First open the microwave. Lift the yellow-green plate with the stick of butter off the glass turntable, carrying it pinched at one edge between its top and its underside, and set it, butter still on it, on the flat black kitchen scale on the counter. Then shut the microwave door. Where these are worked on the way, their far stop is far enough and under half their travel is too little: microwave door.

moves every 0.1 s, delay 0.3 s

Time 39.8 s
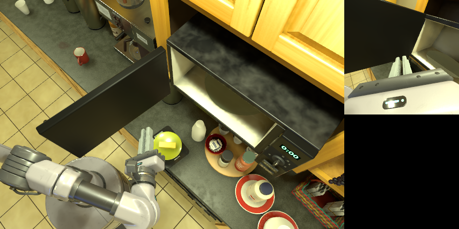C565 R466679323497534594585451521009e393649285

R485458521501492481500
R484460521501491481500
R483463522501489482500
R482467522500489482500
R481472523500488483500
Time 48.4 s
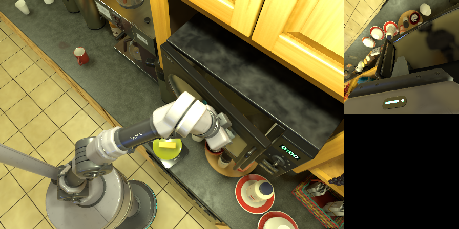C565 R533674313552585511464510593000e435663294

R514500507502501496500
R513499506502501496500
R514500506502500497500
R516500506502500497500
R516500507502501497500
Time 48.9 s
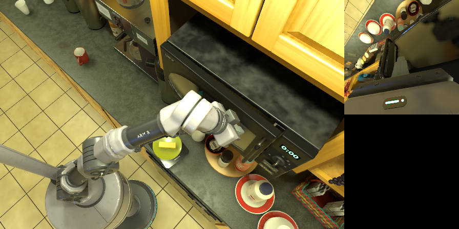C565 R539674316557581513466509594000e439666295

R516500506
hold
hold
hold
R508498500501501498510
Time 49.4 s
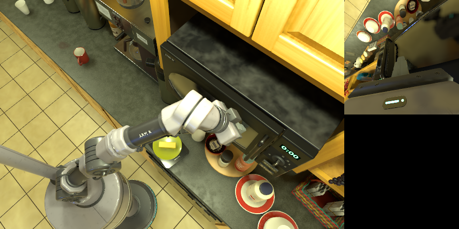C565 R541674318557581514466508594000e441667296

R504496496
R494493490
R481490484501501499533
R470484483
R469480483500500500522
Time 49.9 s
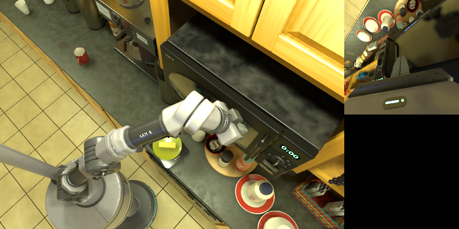C565 R541673315558580515466507594010e436664294

R474481484
R478483486500500500507
R482487491
R488492495
R496498498
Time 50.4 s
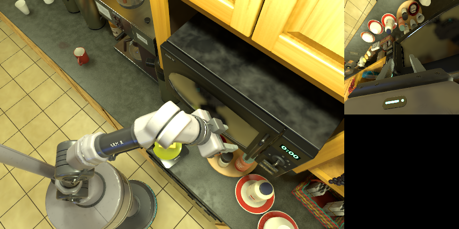C565 R527663306559579515466507594061e422656289

hold
R500500500
hold
hold
hold
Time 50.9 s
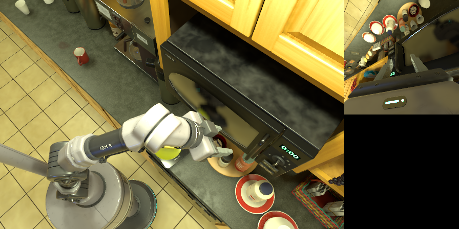C565 R524661305559579515467507594061e420655289

hold
hold
hold
hold
hold
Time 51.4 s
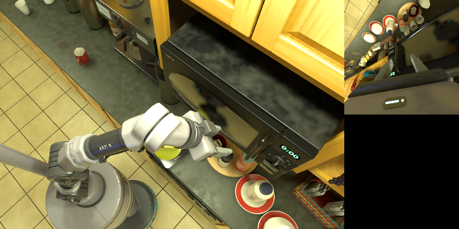C565 R524661305559579515466507594061e420655289

hold
hold
hold
hold
hold
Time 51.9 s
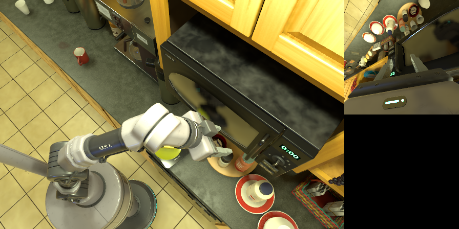C565 R524661305559579515466507594061e420655289

hold
hold
hold
hold
hold
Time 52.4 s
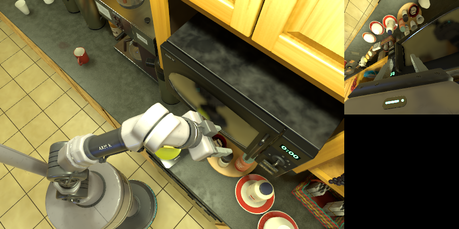C565 R524661305559579515466507594061e420655289

done
